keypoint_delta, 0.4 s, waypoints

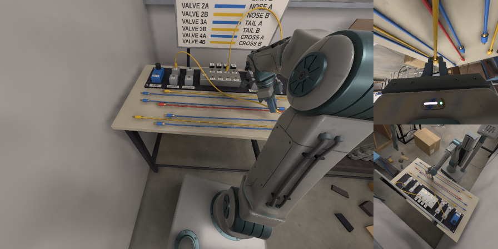R 383 393 390, 53 78 -33, 57 -4 82, 14. Base. Camera 454, 0 79 61, 100 0 0

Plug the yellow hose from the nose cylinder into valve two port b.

R476343482472532554461528527
